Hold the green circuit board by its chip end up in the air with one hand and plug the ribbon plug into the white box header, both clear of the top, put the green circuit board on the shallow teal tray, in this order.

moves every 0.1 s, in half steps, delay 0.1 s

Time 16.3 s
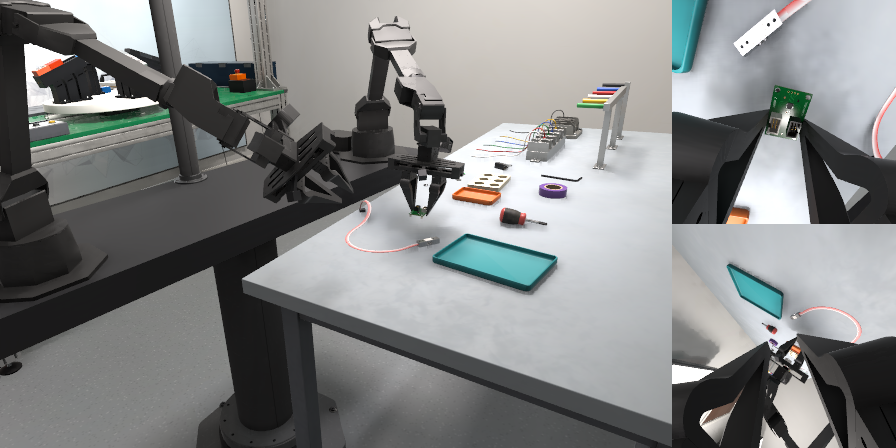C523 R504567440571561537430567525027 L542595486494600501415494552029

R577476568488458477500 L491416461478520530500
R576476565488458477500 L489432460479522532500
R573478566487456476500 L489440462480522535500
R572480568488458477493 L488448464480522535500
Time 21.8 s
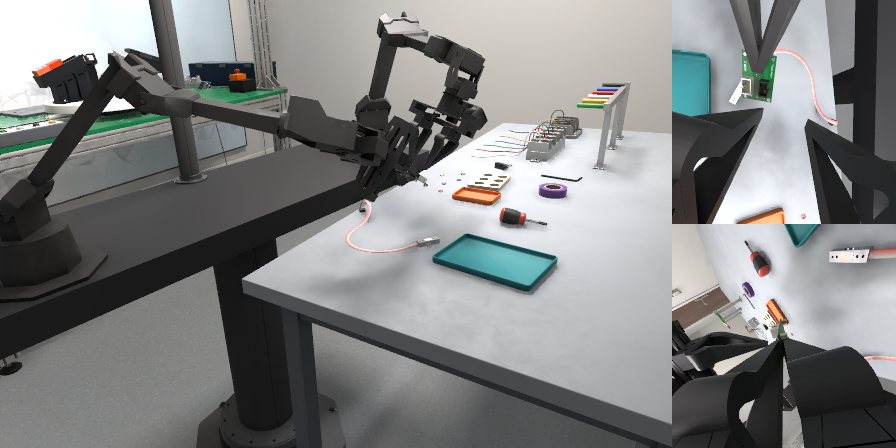C523 R535572473556552564446582480002 L539570486459591493448483584041

L449500565496528456500
L453508556498528455497
L454510547497528457500
L453512545497528457500
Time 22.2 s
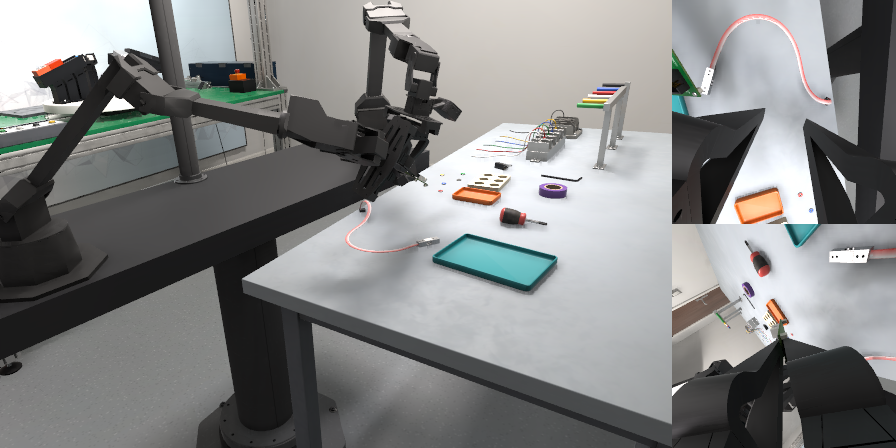C523 R535572473556552564446582480002 L529575499484599502461492592038

L452512544496528456500
L452514542496528456497
L452514542496528456500
L452520542497530457500
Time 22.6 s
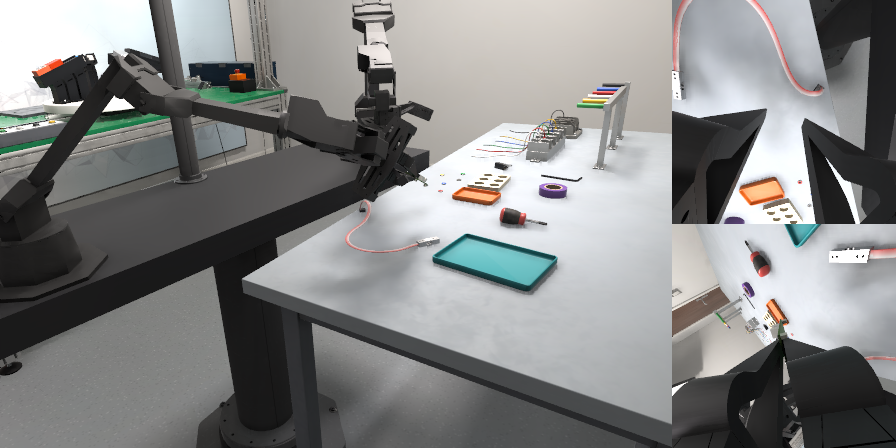C523 R535572473556552564446582480002 L522581505505600505472496596035

L454530543501530459500
L457536542502528461497
L461538537501526463500
L471544531502520470500
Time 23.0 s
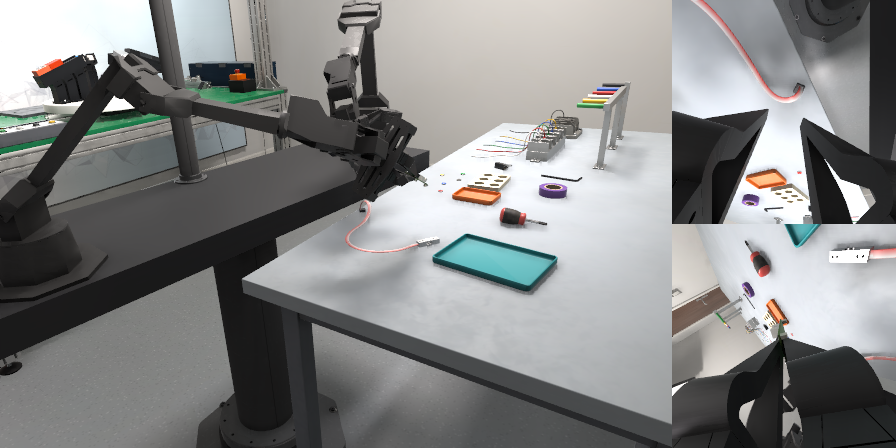C523 R535572473556552564446582480002 L514588513530595505488498599032

L483550519500516480500
L494548508500510489500
L501544503
L501532498
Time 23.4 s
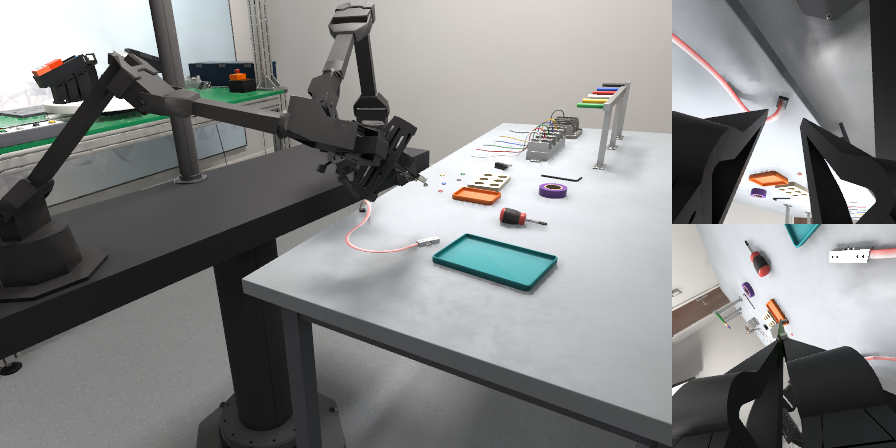C523 R535572473556552564446582480002 L511596516538592504494498600032

hold
hold
L498498499498500499500
hold
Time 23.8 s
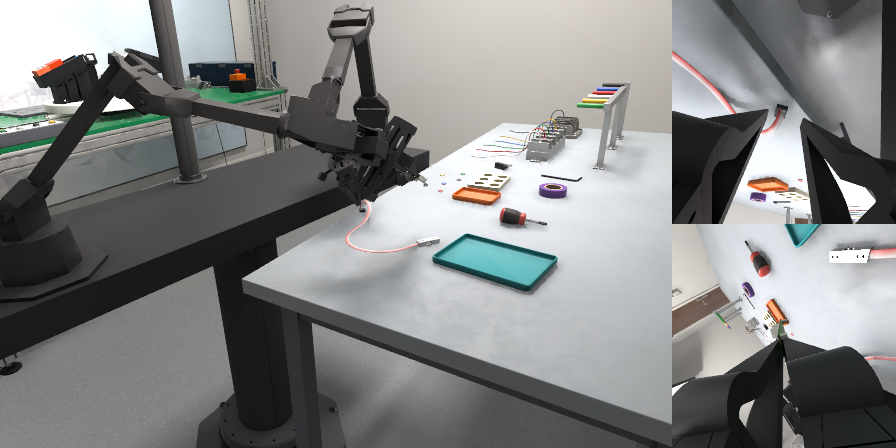C523 R535572473556552564446582480002 L511599516539592505494497600032

hold
L504502491498502499494
L508508486498502499491
L510516487
L509516491498500499500
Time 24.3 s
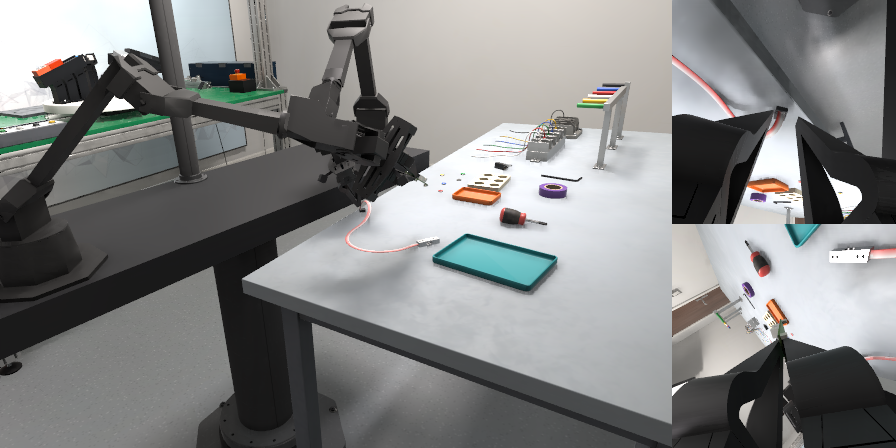C523 R535572473556552564446582480002 L512601516539592505495497600023

L506514492
L502512495498500499500
hold
hold
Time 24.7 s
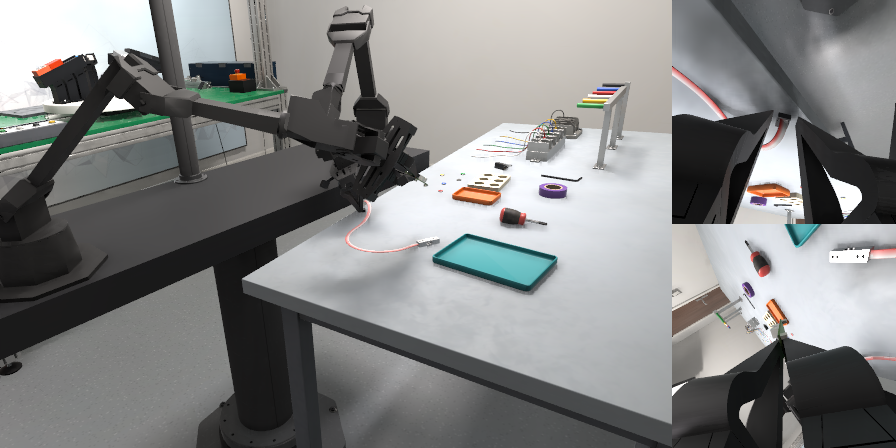C523 R535572473556552564446582480002 L513603515539592505495497600023

hold
hold
L500498496497500501495
L501500494496500500494
hold
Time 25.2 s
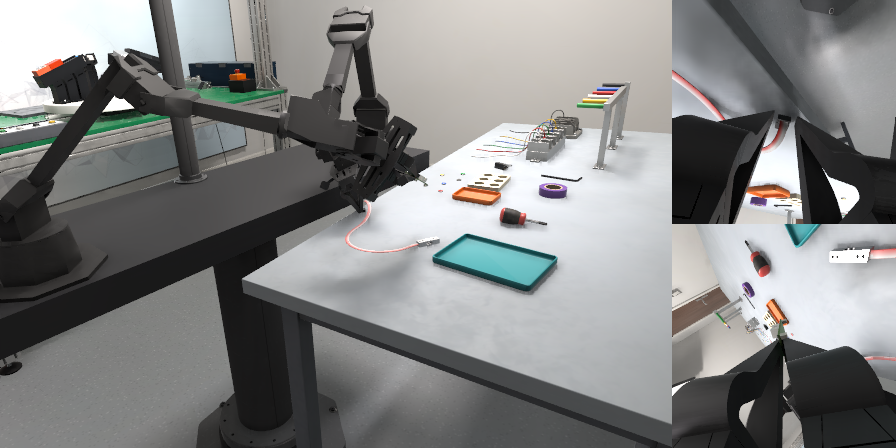C523 R535572473556552564446582480002 L513604515540592505495497600018

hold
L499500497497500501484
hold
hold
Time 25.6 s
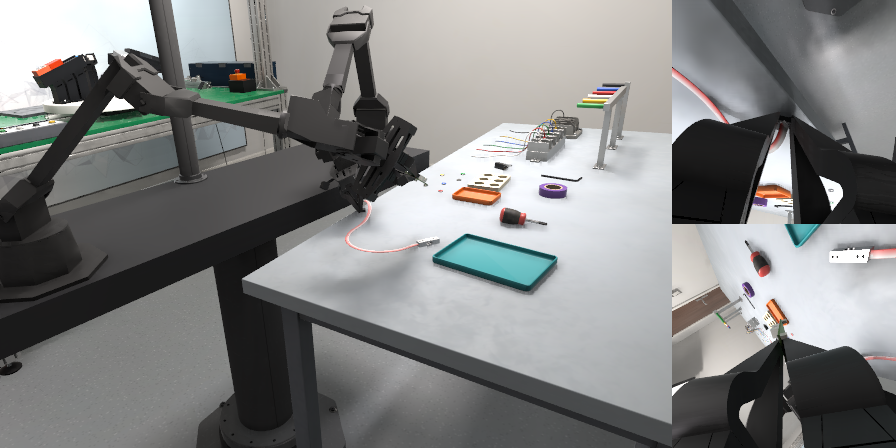C523 R535572473556552564446582480002 L513604515540592504495498600011

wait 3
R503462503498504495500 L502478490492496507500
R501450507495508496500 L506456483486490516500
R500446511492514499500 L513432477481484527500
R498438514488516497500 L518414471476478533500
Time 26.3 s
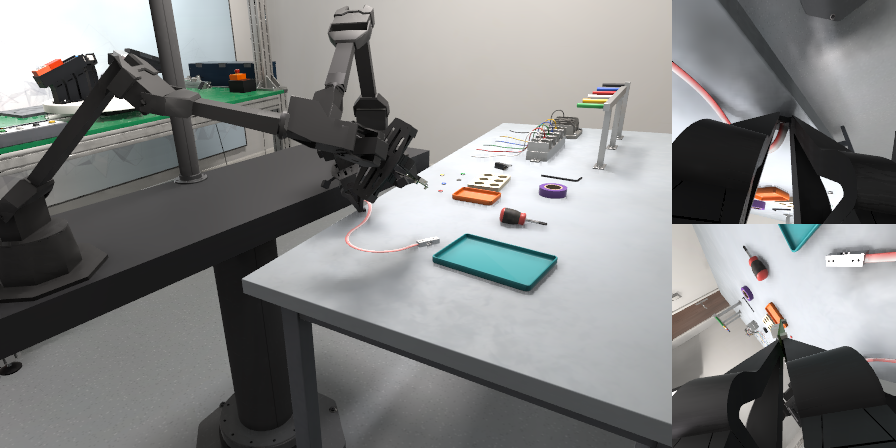C523 R535573472556555562444580481002 L513603514536593503493499600011

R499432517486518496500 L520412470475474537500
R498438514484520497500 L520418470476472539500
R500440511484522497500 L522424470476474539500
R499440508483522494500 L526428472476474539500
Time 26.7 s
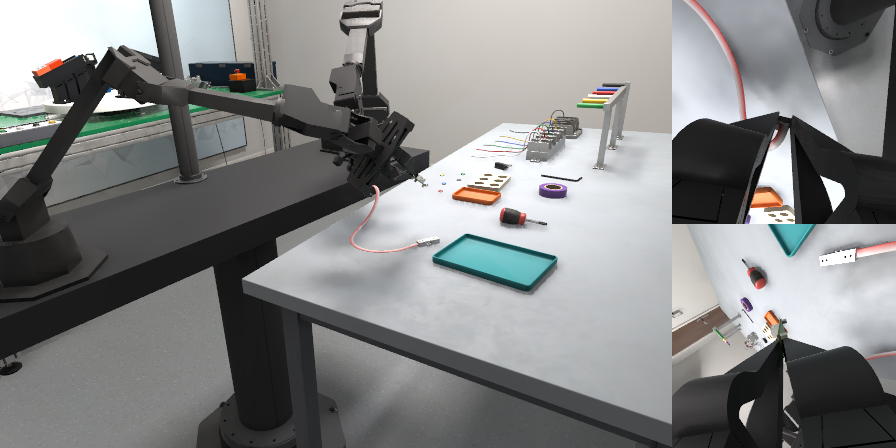C523 R534572474560562552438576481002 L516592511518598497479507597012

R499438508484522493500 L528432473475472541500
R499438508484522493500 L529434474475472541500
R499440508484522493500 L527434475476472539500
R497440507483522490500 L526432477476472539500
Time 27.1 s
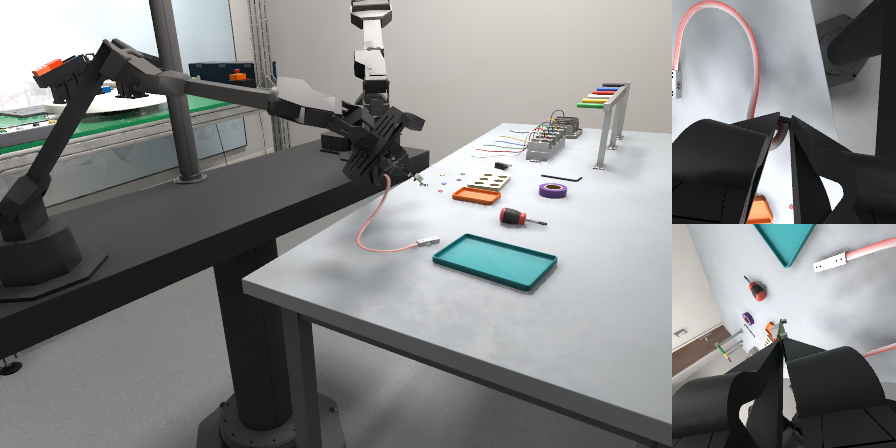C523 R534572475564567538433573484002 L521585507498599488463511592011

R497440507483522488500 L524432476476472539500
R497438507484522486500 L525432474476472539500
R498438510484520486500 L526432472476472539500
R498438510482520485500 L526430472476472539500
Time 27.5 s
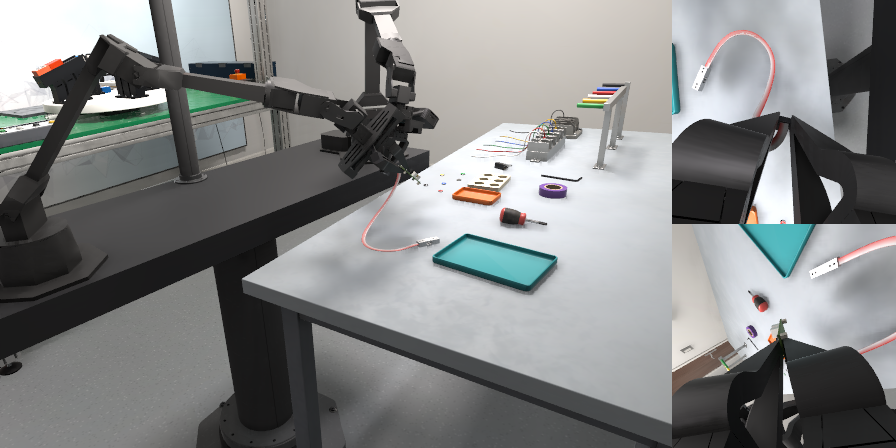C523 R533571476568570523431571487002 L525578504480595476447510584011

R498438510482520485500 L528430473476472539500
R498442510483522484500 L527430475476472539500
R496458509482520485500 L527444475477470540500
R497474507483520488500 L525458474482470540500
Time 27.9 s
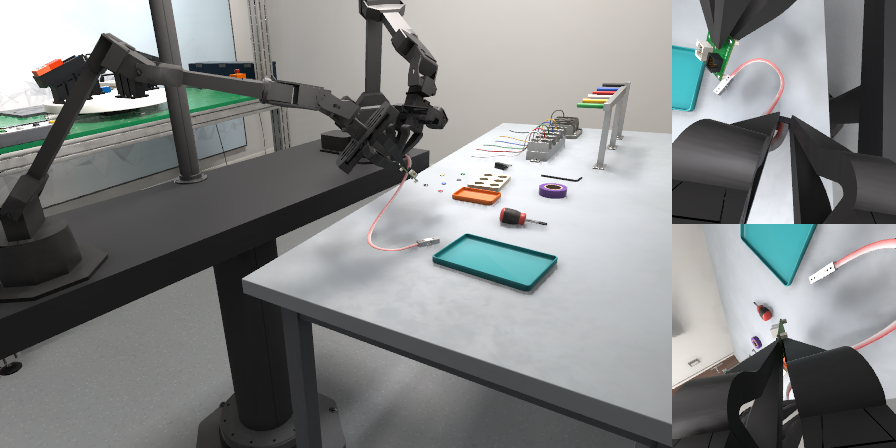C523 R532571477572569507431572490002 L530571500465586462433506574011

R498476505483520488500 L527464470482470540500
R498476505484520486500 L527466464480470539500
R499474508483520484500 L528470462480470539500
R500470511484520482500 L528472462480470539500
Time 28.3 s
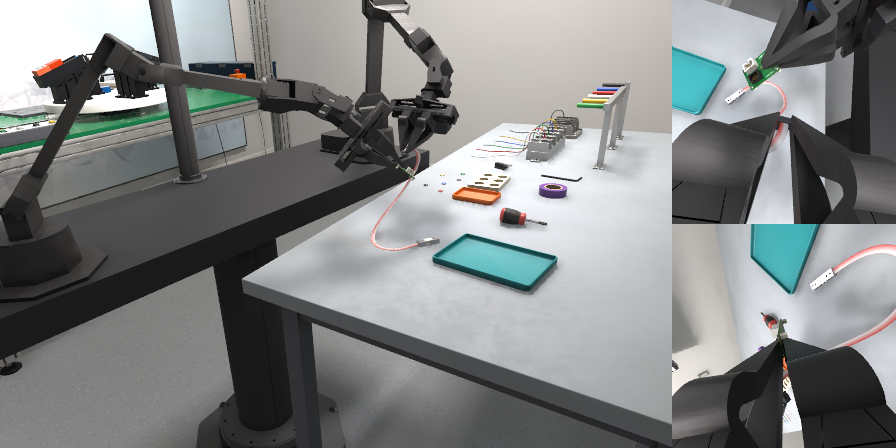C523 R531569478575565493434575494002 L534566496455573448422497563011

R499470513487520481500 L526470461480472539500
R500470511487518481500 L525472463479472541500
R502470510489516482500 L525472463481472542500
R503472508490512484500 L527472464481472542500
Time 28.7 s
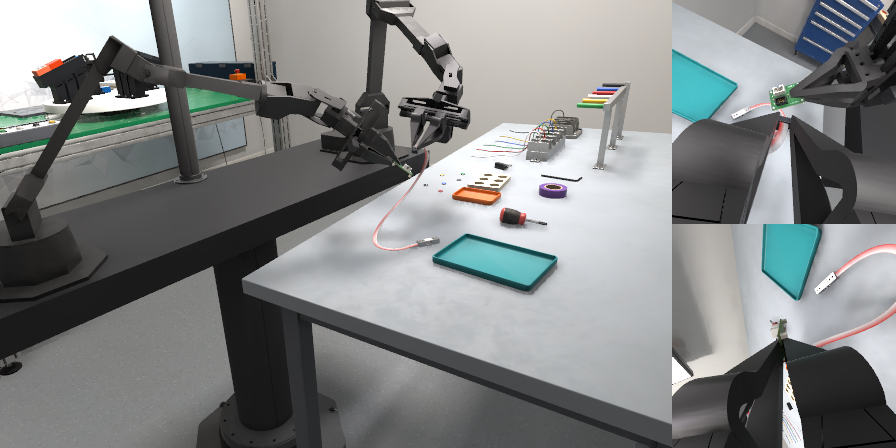C523 R530568479579558480440580496002 L538563490450556434416486552011

R504472506 L530472463481470542500
L530472463480470539500
L525472463480472539500
R505474502501502494500 L516476464482474540500
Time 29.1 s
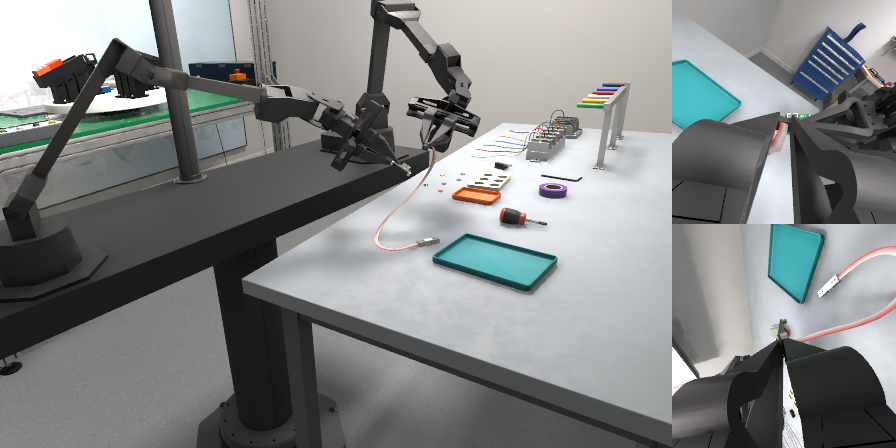C523 R530568480580555474443582495002 L542560485451538421413473541011

L506484463484476536500
L495492463485478533500
L484496467487482525500
L478498470491488520500
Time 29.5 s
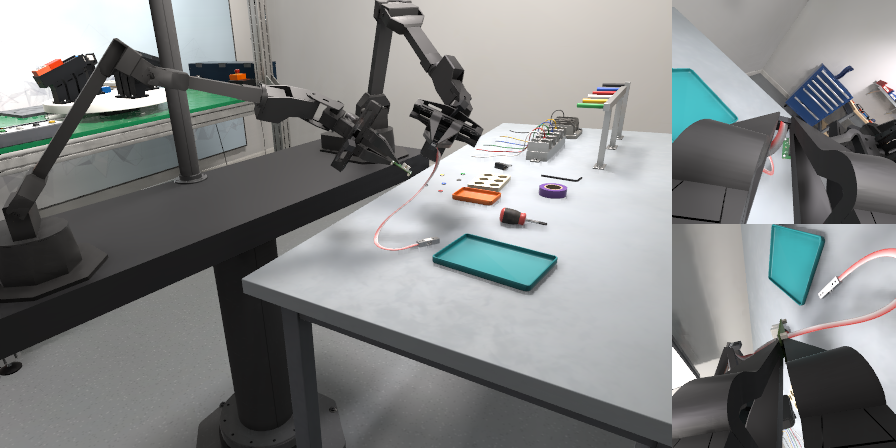C523 R530568480580554474443582495002 L544559479457523413414460532011

L485496480494492513500
hold
hold
L501492498497498501500
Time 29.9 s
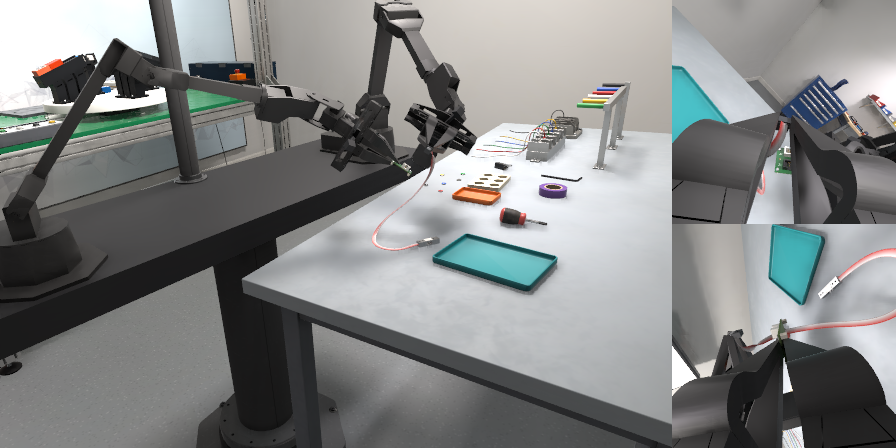C523 R530568480580554474443582495002 L541559476459517410416455530011

hold
R506474505 L498492499
R507470503504502491500 L487490501501502503500
R508464501507504490500 L475490502503506503500
R508460501508504488500 L465490504504508506500
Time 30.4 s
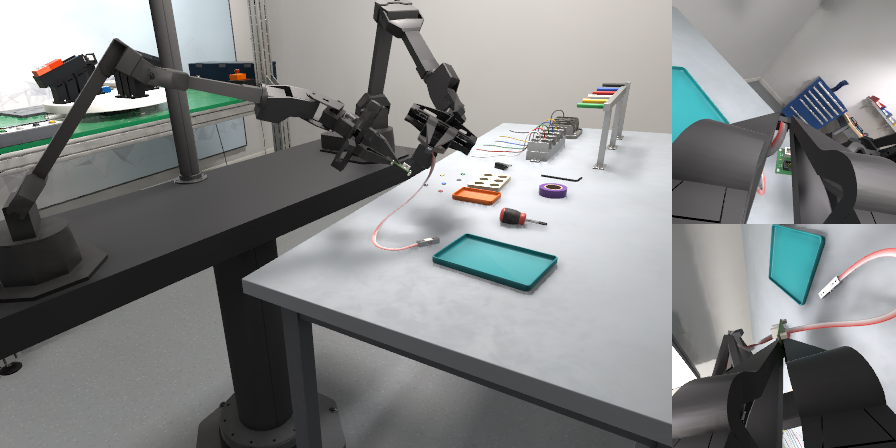C523 R530567479580554473443582496002 L541560476459518410416454529011

R508458501508504488500 L463490503504508506500
R508456501508504488500 L468488503504508506500
R508456501508502488500 L473486501503506503500
R507456503 L479484502501506503500
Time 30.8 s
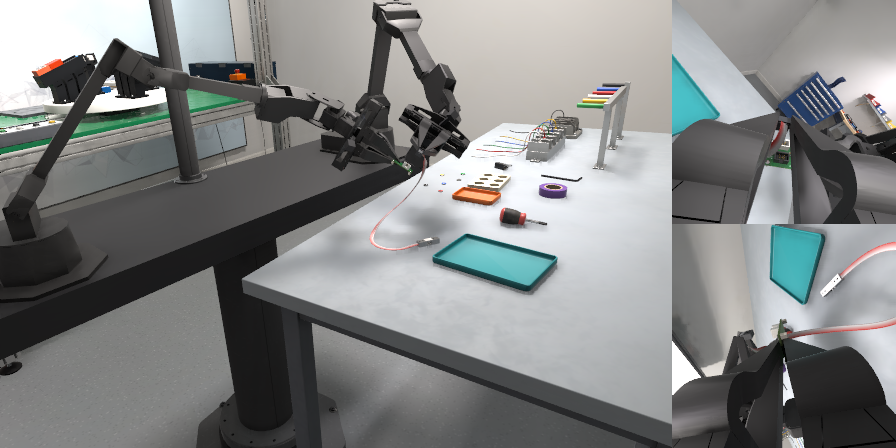C523 R530567479580553473445583500002 L537561477455520413419450530011

R507456503505502489500 L485482500
hold
hold
hold
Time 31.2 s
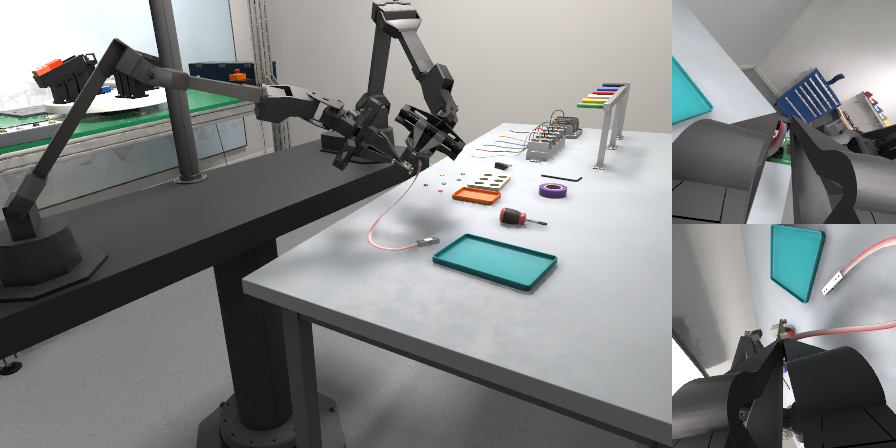C523 R531566479581552473446584502002 L534562477453521414420448531011

hold
R508458501504500491500 L495480498496500498500
R509456500505502489500 L495482498496500494500
R509454500506502487500 L494482495
R509454500 L494482495496500494500
R508456501503502488500
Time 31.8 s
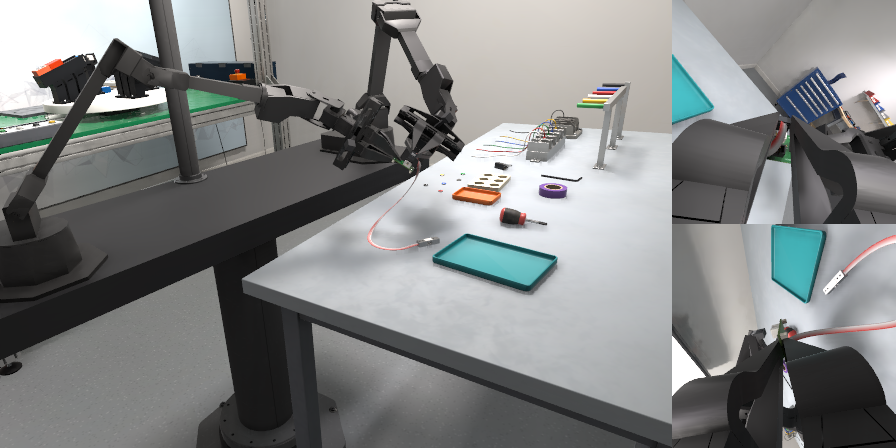C523 R531566479581552473447585503002 L534562477454522414420449530011

R506458501
hold
hold
R506460501 L496474498493502497500
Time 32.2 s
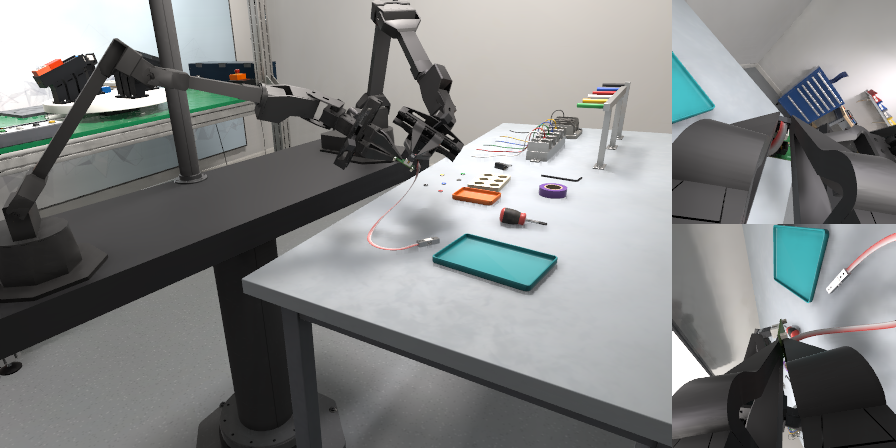C523 R531565479582550473449586504002 L534563477454523414419449530011

R506458501502500490500 L496472498491502496500
R507456499 L496472498492502494500
L496472498491502496500
hold
hold
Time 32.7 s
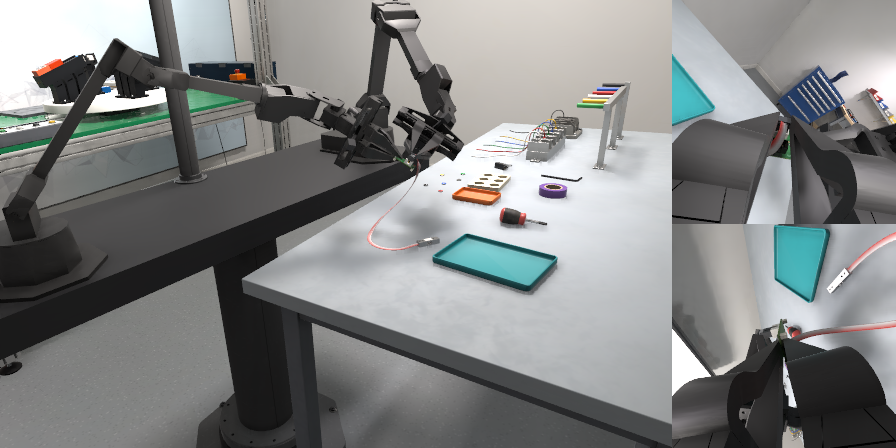C523 R531565479582550472449586505002 L534563477454523414419451531011

R509452500500500489500 L494478499494502499500
R512448499499500488500 L492484499495502502500
R516444498498500486500 L489490500497502503500
R518442499498500486500 L487496501498502505500
